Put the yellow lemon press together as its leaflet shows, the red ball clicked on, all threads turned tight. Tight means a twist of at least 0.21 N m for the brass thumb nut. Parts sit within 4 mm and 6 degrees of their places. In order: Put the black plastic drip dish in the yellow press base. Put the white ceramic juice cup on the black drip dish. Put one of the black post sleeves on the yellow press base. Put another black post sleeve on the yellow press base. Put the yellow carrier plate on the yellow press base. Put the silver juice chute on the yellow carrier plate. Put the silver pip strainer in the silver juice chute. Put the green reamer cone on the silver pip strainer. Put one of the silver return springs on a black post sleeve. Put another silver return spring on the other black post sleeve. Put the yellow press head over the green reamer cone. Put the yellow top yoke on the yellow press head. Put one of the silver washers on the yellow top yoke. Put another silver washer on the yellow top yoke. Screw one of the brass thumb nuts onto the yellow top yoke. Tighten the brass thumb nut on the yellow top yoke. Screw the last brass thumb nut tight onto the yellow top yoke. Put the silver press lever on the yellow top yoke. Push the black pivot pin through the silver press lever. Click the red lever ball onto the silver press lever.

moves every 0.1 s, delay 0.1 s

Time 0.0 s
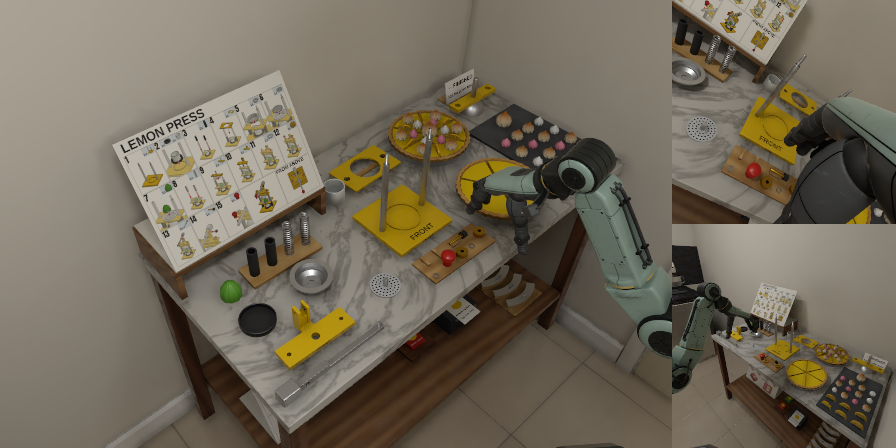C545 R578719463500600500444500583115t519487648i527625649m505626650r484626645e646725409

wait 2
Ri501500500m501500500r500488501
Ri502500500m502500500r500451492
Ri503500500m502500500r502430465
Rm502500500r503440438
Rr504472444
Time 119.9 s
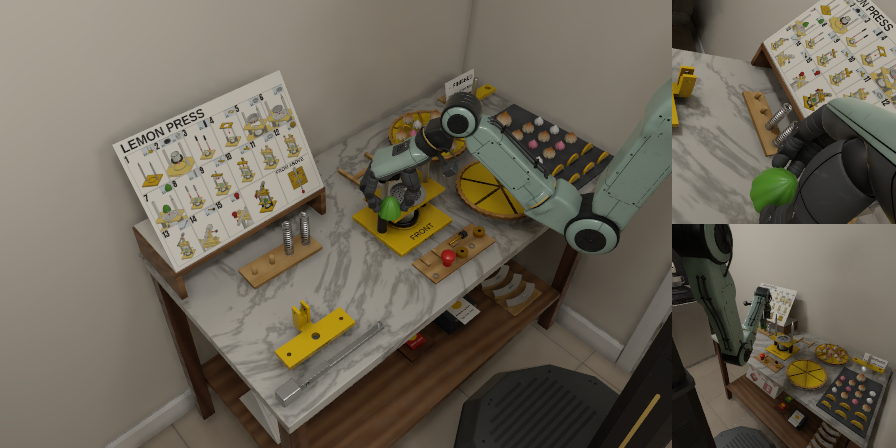C545 R533732496498600501402498518039t519526649i530584650m508585650r487552567e631719462

R543509529501509504500
R535511536501510503500
R518514543500511500500
R501516546499511498500
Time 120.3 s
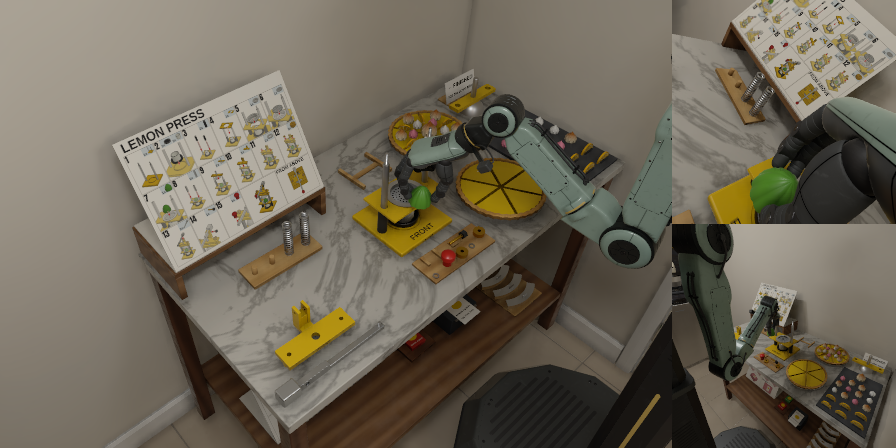C545 R548736510493600501406493532039t519526649i530584650m508585650r487552567e642720457

R487515544499509496500
R481513537500507496500
R483508526500505496500
R488504515500503497500
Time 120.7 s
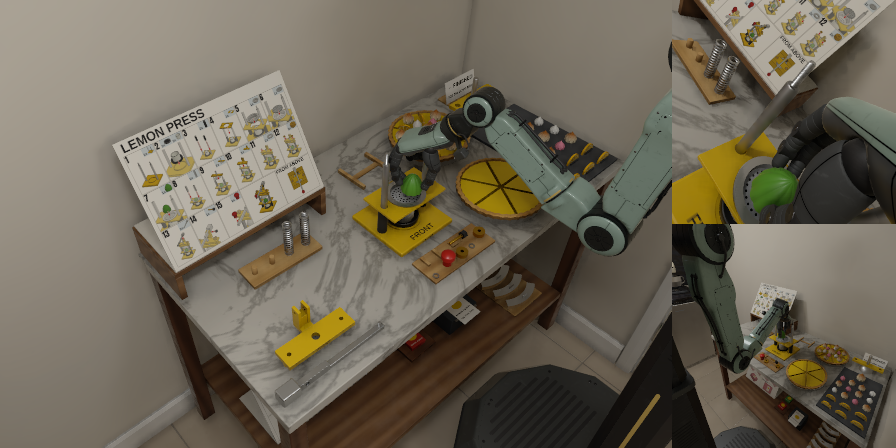C545 R542742526499600499409499542039t519526649i530584650m508585650r487552567e631719466

R493502507
R498501502501501500500
hold
hold
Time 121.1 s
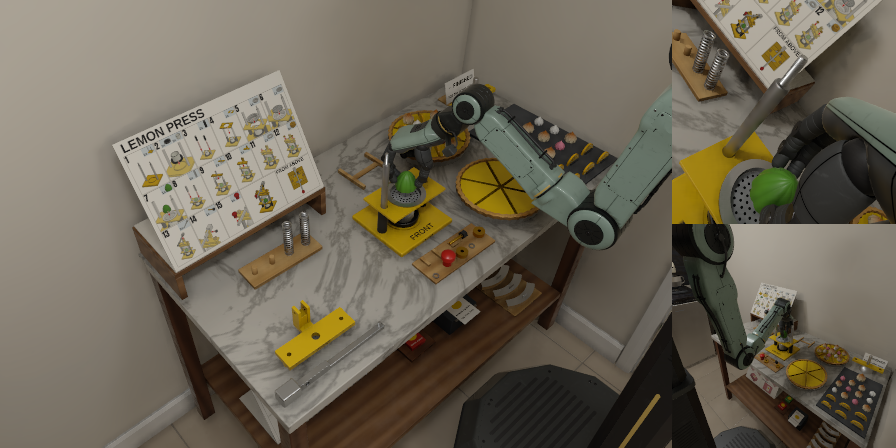C545 R540743528500600500410500544039t519526649i530584650m508585650r487552567e630718467

hold
R500500499501500499500
R499500498501500497500
R499502498
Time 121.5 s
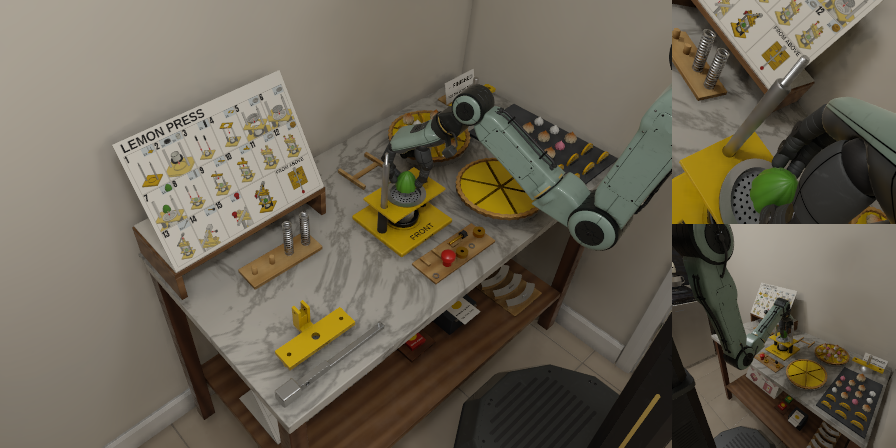C545 R540743528502600501410502544039t519526649i530584650m508585650r487552567e629718467

R500503499500500499500
R500504499
R500505499
R500505500
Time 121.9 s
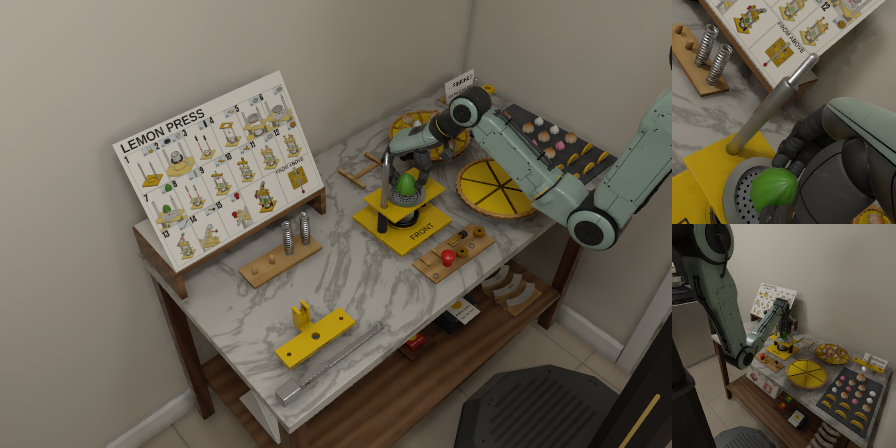C545 R540745527503600501410502544039t519526649i530584650m508585650r487552567e629718467

R500505500
R500505500
R500505500
R500504500
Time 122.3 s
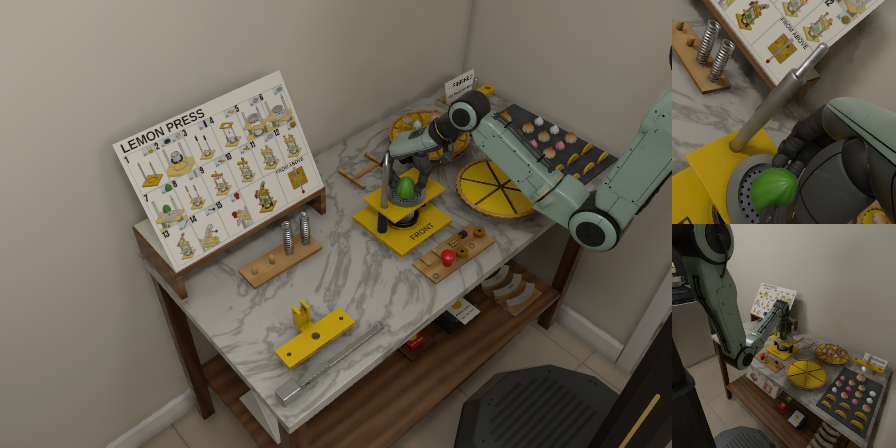C545 R540747527503600501410502544039t519526649i530584650m508585650r487552567e630718466

R500504500
R500504500
R500504500
R500503500
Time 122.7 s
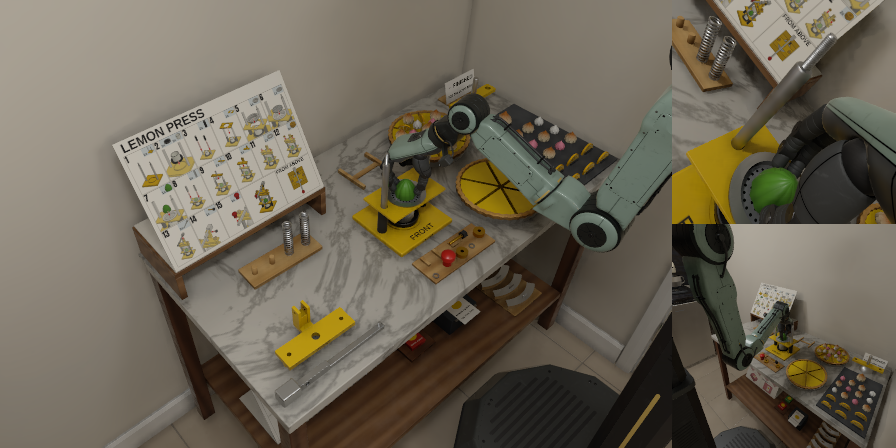C545 R540749527503600501410502544039t519526649i530584650m508585650r487552567e630719466

R500503500
hold
hold
hold
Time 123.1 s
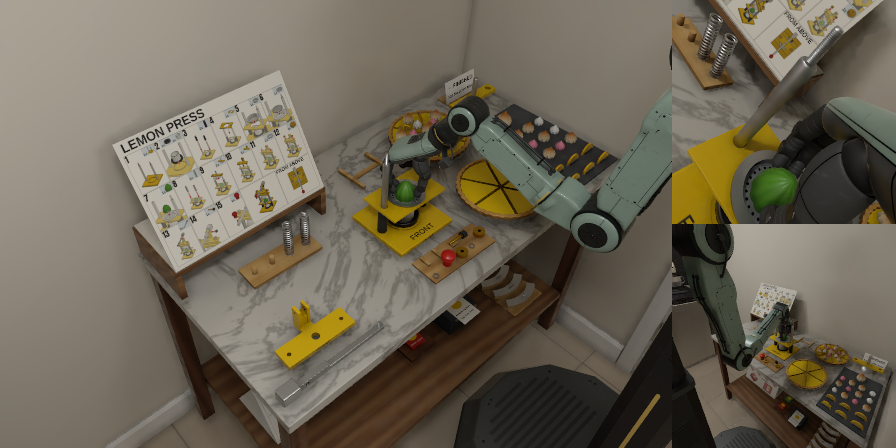C545 R540750527503600501410502544039t519526649i530584650m508585650r487552567e631719466

hold
R499500501t501510498i499495499m500495498
Rt500503500i500498500m500498500
Rt500499500i500501500m500501500
hold
Ri500501500m500501500
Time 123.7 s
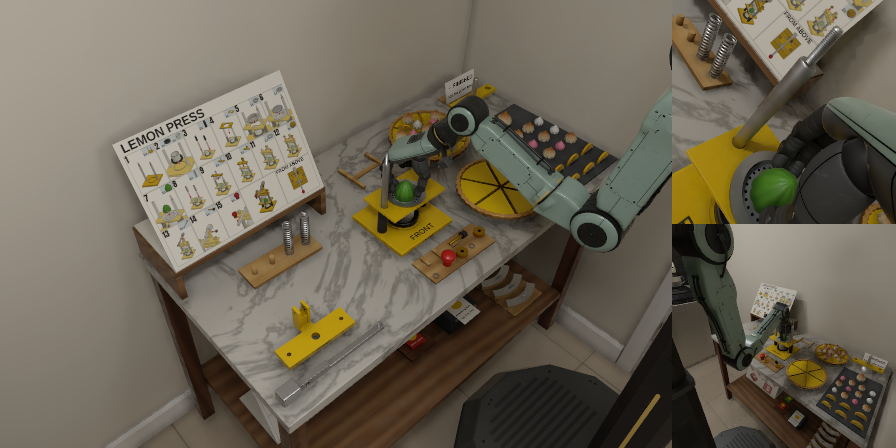C545 R540750528503600501410502544042t519524649i531585650m508586650r487552567e630719466

Rt500499500i500501500m500501500
Rt500498500i500503500m500503500
hold
Rr500499502
Rt500501500r500499503
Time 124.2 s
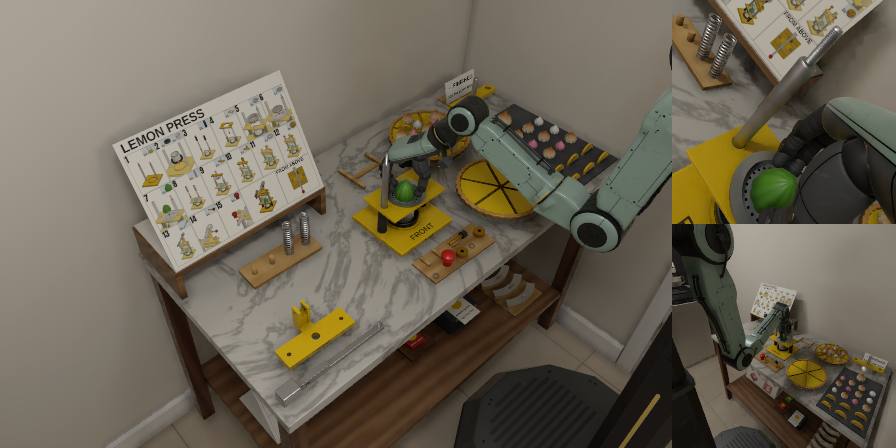C545 R540750528503600501410502544046t519523649i530587650m508589650r487552567e630719466

Rt500501500i500502500r500499503
hold
hold
R500493500
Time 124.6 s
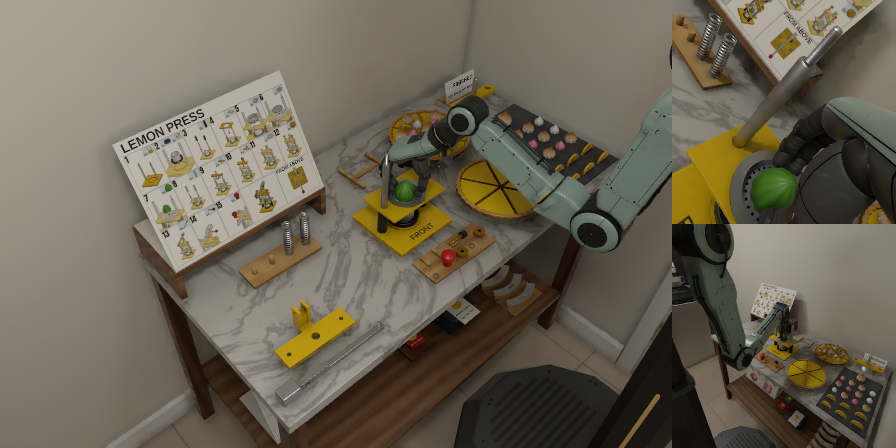C545 R540750527503600501410502544046t519523649i530588650m508589650r487551570e630719466

R501484499
R504475495r500499503
R508471489499501501500t500503500i500498500m500497500r500498509
R517481475497502504500t500506500i500495500m500494500
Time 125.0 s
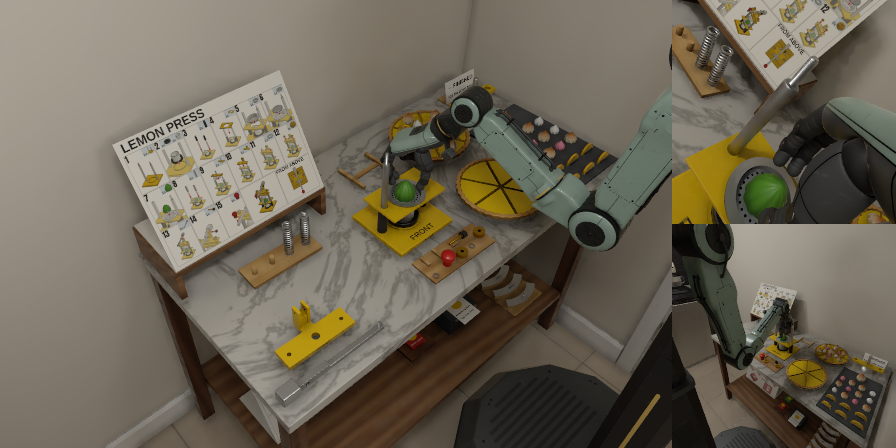C545 R542740525502600501410501545046t519524649i530589650m508589650r487549574e630718466

R523495461495502506500i500495500
R516504453493503507500t500502500i500499500m500499500
R504508451491504508500t501505499i500497500m500497499r500500499
R488510453490504507500t500501500i500498500m500499500r500500501
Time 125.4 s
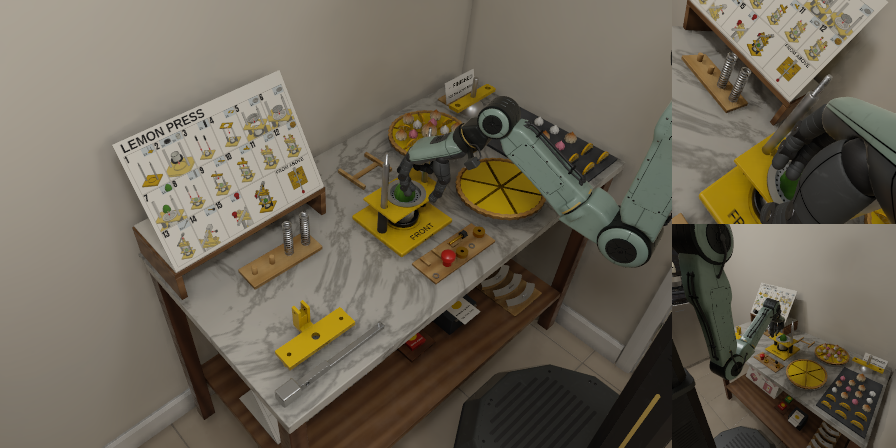C545 R547740506491599492413496549036t519529649i530585650m508584650r487549579e645720454

R476510457489503507500t500503499m500497499r500499500
R464509467490503507500t500499500m500501500r500500501
R456508478492503506500t500499500m500501500
R450505488494502505500m500501500
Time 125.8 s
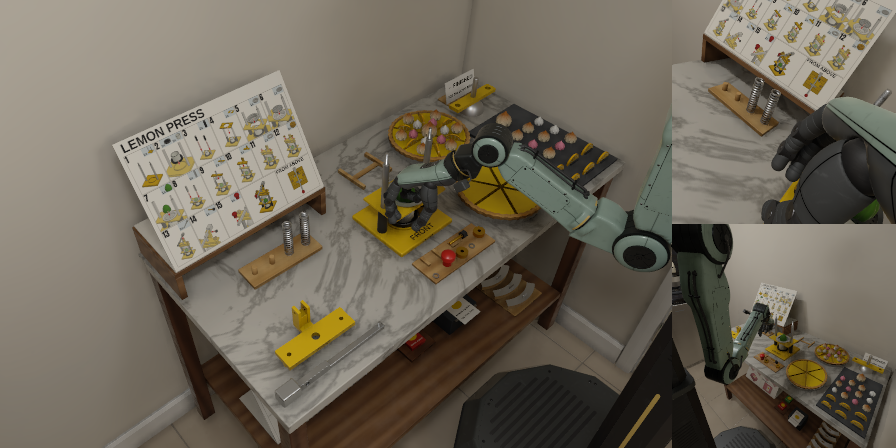C545 R532744490481596479416495554033t520531648i530583650m508583650r487548580e644720455

R447503497496502505500
R446502503498502505500
R447502507499502504500
R447501510499501504500
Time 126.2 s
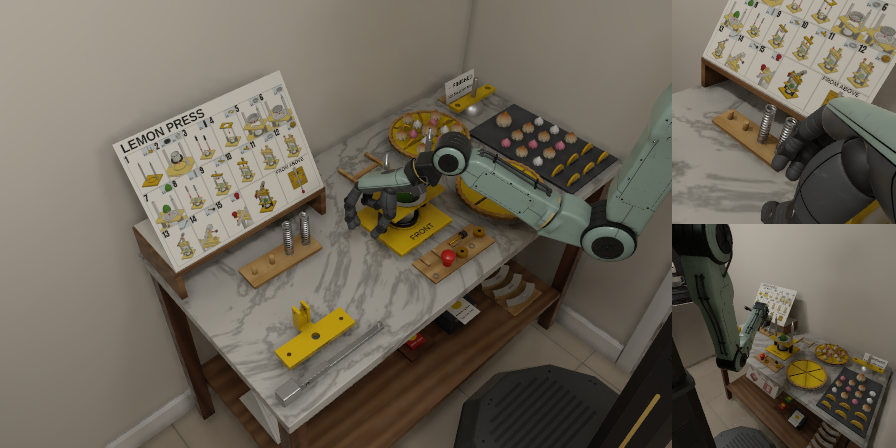C545 R509745490475594476418493556034t519530648i530583650m508583650r487548580e628719462

R447501513499501504500
R447501514500502504500
R448500514501502504500
R453499513
